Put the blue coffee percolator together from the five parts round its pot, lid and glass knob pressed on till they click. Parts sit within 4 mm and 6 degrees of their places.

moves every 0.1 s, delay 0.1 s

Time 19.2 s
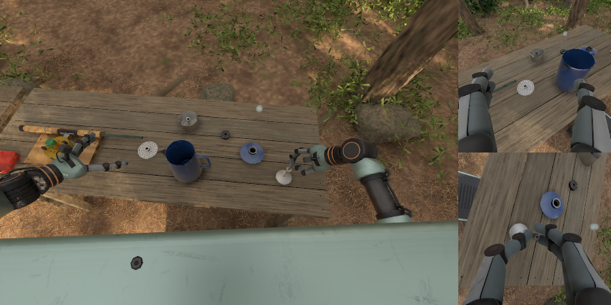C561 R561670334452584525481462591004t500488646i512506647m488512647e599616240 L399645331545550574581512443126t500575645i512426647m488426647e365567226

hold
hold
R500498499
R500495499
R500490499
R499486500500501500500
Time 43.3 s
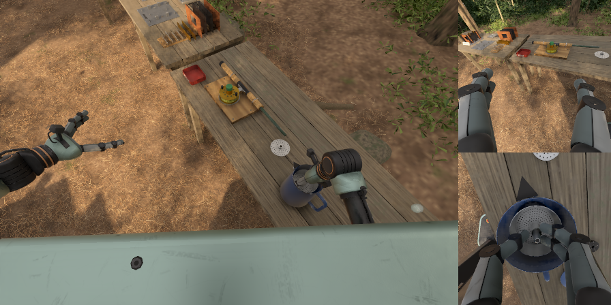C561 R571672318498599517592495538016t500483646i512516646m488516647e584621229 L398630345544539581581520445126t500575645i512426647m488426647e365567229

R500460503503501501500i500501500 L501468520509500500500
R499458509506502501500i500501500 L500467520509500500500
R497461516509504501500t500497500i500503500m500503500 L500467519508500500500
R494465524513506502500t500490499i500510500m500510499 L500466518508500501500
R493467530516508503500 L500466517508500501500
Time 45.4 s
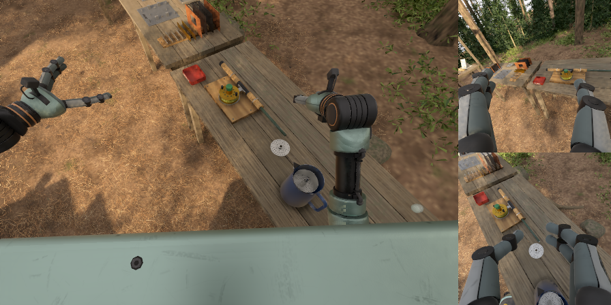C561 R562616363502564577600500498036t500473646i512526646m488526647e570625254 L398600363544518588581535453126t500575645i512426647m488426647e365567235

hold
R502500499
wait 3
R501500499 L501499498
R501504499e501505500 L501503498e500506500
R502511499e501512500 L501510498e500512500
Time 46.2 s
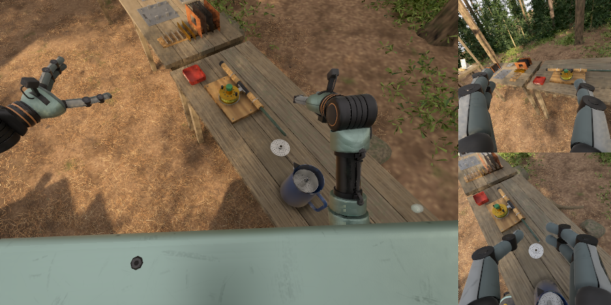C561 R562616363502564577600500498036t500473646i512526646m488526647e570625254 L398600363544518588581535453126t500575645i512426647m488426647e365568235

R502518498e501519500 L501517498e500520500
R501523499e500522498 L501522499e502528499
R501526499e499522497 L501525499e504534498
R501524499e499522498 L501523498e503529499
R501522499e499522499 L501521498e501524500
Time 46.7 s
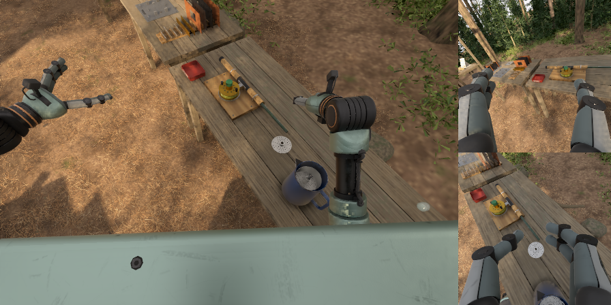C561 R562618363502564577600500498036t500473646i512526646m488526647e570625253 L398601363544518588581535453126t500575645i512426647m488426647e365570234

R501519499e500521501 L501519498e500521500
R501519499e500521501 L501518498e499519500
R501519499e500521501 L502518498e499519500
R501520499e500521501 L502519498e500521500
R501520499e500521501 L501520498e500522500
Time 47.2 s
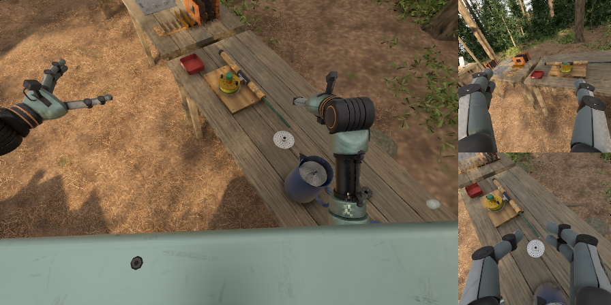C561 R562618363502564577600500498036t500473646i512526646m488526647e570625253 L398602363544518588581535453126t500575645i512426647m488426647e366571234

R501520499e500521500 L501519498e500522500
R501519499e500521501 L501518498e499520500
R501518499e500521501 L501517498e499519501
R501519499e500521501 L501518498e499519500
R501517499e500521502 L501516498e498515501
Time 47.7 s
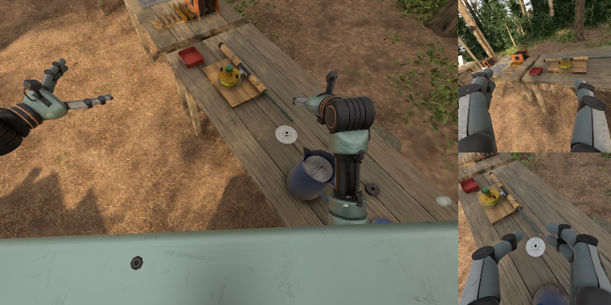C561 R562618363502564577600500498036t500473646i512526646m488526647e570625253 L398601363544518588581535453126t500575645i512426647m488426647e366571234

R501511499e501518504 L501510498e496507502
Re501510504 Le497500502
L501500498
hold
hold
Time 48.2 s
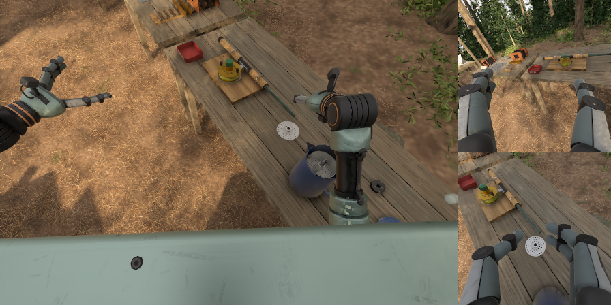C561 R562616363502564577600500498036t500473646i512526646m488526647e570624254 L398600363544518588581535453126t500575645i512426647m488426647e364567235

hold
R501505500498500500500
R501511502496500500500
R501521505492500501500
R501529508487500501500
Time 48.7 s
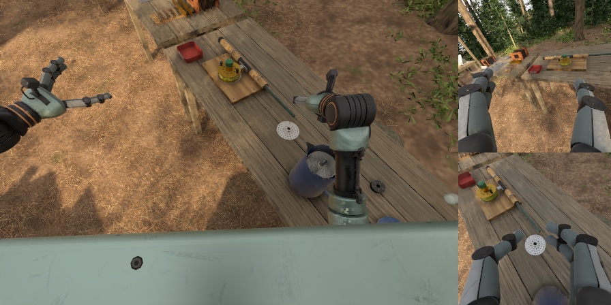C561 R562618364502566575600500498036t500473646i512526646m488526647e570624255 L398600363544518588581535453126t500575645i512426647m488426647e365568235

R501537510483500501500
R501540511481500501500
R502542511480500501500
R501540510480500500500
R501539509480500500500 L501498498
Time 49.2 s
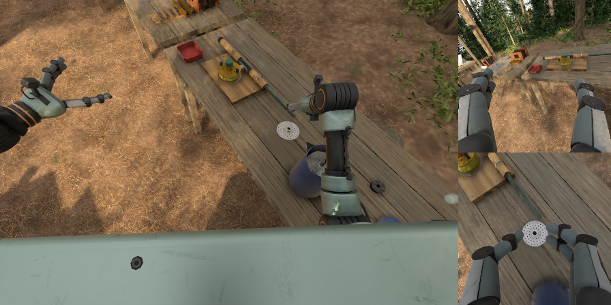C561 R562640369501587549600500498036t500473646i512526646m488526647e567621269 L398600363544518588581535453126t500575645i512426647m488426647e365568235

R501538508481500501500
R501533507483500501500
R501528505484500501500
R501518503489500500500
R501511501494500500500
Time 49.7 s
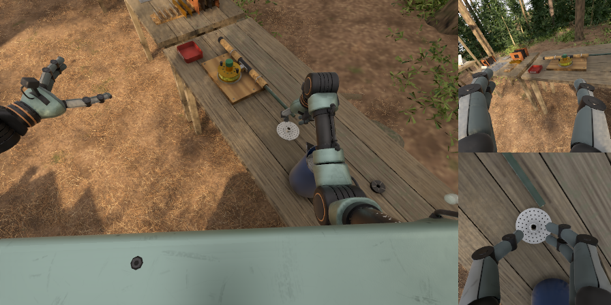C561 R562656372500598522600500498036t500473646i512526646m488526647e565616281 L398600363544518588581535453126t500575645i512426647m488426647e365568234

R501504499497500500500
R501501499
hold
hold
hold
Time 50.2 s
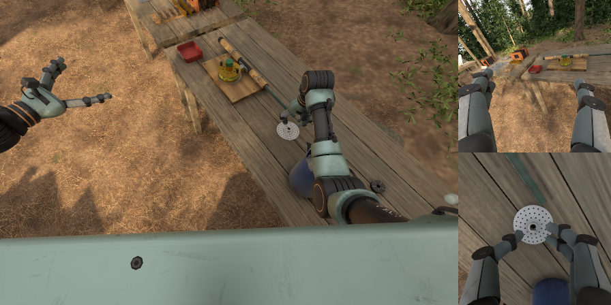C561 R562660372501599516600500498036t500473646i512526646m488526647e564614285 L398600363544518588581535453126t500575645i512426647m488426647e365568234

R501502499t500502500i500499500m500498500
R500505499t500509497i500494498m500493498
R500510499t500503499i500498499m500498499
R499514499t500509497i500493498m500493498
R499516499t500498501i500499501m500500501
R499516499t500502500i500499500m500498500
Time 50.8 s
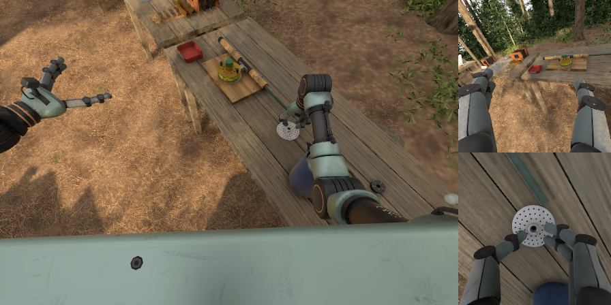C561 R562663373501599516600500498025t500479644i512522645m488521645e564615284 L398600363544518588581535453126t500575645i512426647m488426647e365568234

R500514499t500496502i500502501m500502501
R501511499t500501501i500498501m500498501
R501506500t500502501i500493501m500497501
R501503500t500504500i500496500m500496500
Rt500504500i500495500m500495500
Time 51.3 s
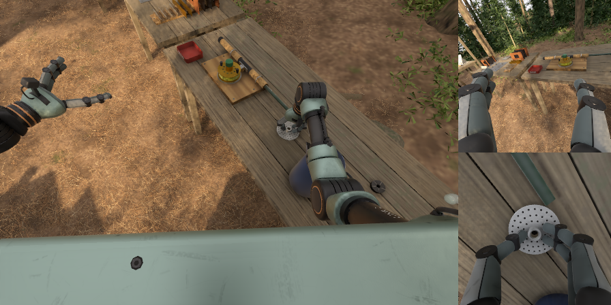C561 R562670372501599516600500498022t500480645i512519646m488519647e563615284 L398600363544518588581535453126t500575645i512426647m488426647e365568234

Rt500504499i500497499m500497499
Rt500514494i500489496m500489496
Rt500523489i500483493m500483493
hold
Rm500484494
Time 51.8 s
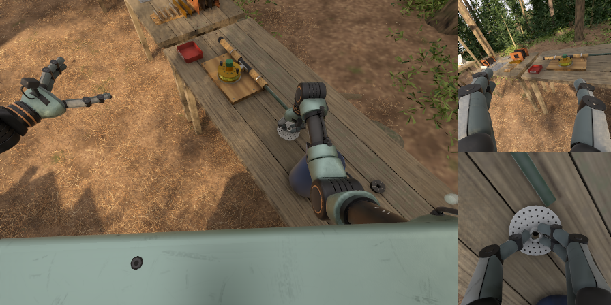C561 R562671373501599516600500498011t500485644i512512645m488515645e563615284 L398600363544518588581535453126t500575645i512426647m488426647e365568234

Rt500518491i500487495
Rt500517492i500488495m500485494
Rt500516493i500489496m500486495
R501496499i500490496m500487495
R500492499t500515493
R499483501t500515494
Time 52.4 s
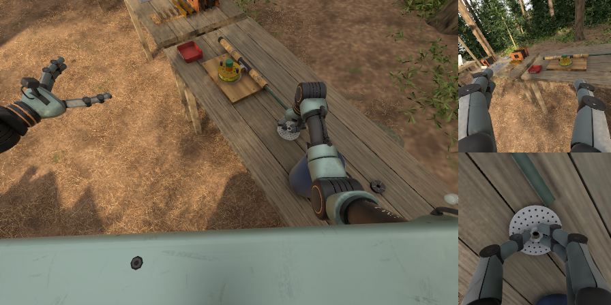C561 R562670373501599516600500498011t500485644i512512645m488515646e563615284 L398600362544518588581535453126t500575645i512426647m488426647e365568234

R497476502t500514494i500490496
R491467507m500488495
R485463510
R478458516
R474457518i500491497m500488496
